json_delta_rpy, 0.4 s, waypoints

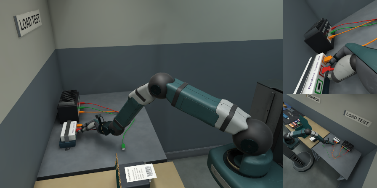R 549 -606 54, 92 -24 -30, -30 -93 -19, 3, tips 10 34 124, 16 59 126, 7 46 62. Base. Camera 580 384 705, -32 -84 -43, -93 36 0

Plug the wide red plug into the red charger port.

{"arm": {"position": {"x": 5.1, "y": -0.9, "z": 2.5}, "rotation": {"roll": -0.1, "pitch": 0.3, "yaw": 0.0}, "grip": 0.00, "thumb": {"thumb_x": 8.6, "thumb_y": 34.8, "thumb_z": -16.0}, "index": {"index_x": 6.7, "index_y": -35.1, "index_z": -18.1}}}
